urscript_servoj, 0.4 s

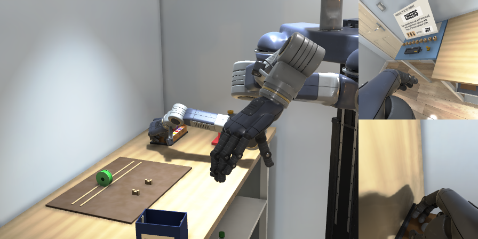R joints 87 29 -43 76 -18 -53 -14, 302 -724 31, -43 -59 -68, 81 -59 0, 20, tips 14 31 123, 24 66 125, 7 65 125, -10 40 66, -22 39 60. L joints -18 100 69 88 -64 -98 -65, 534 362 338, 0 0 -100, -100 0 0, 96, tips 15 12 123, 21 -106 124, 4 -106 125, -13 -107 122, -28 -104 102. Torso joints 577. Base. Camera 963 1092 682, -37 -89 -28, -92 39 -3
servoj([1.5109, 0.5025, -0.7547, 1.3272, -0.3176, -0.9218, -0.2437]) # right
rq_move(203) # right
set_thumb([0.014, 0.031, 0.123]) # right
set_index([0.024, 0.066, 0.125]) # right
set_middle([0.007, 0.065, 0.125]) # right
set_ring([-0.010, 0.040, 0.066]) # right
set_little([-0.022, 0.039, 0.060]) # right
servoj([-0.3137, 1.7443, 1.2015, 1.5379, -1.1211, -1.7027, -1.1288]) # left
rq_move(0) # left
set_thumb([0.015, 0.012, 0.123]) # left
set_index([0.021, -0.106, 0.124]) # left
set_middle([0.004, -0.106, 0.125]) # left
set_ring([-0.013, -0.107, 0.122]) # left
set_little([-0.028, -0.104, 0.102]) # left
set_torso([0.577])
set_base([0.000, 0.000, 0.0000])

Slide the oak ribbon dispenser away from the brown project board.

servoj([1.5772, 0.6066, -0.7542, 1.1890, -0.1988, -0.8149, -0.3215]) # right
rq_move(186) # right
set_thumb([0.006, 0.024, 0.124]) # right
set_index([0.023, 0.066, 0.126]) # right
set_middle([0.007, 0.066, 0.126]) # right
set_little([-0.021, 0.039, 0.059]) # right
servoj([-0.3156, 1.7456, 1.1992, 1.5374, -1.1228, -1.7032, -1.1269]) # left
set_base([0.000, 0.000, -0.0006])
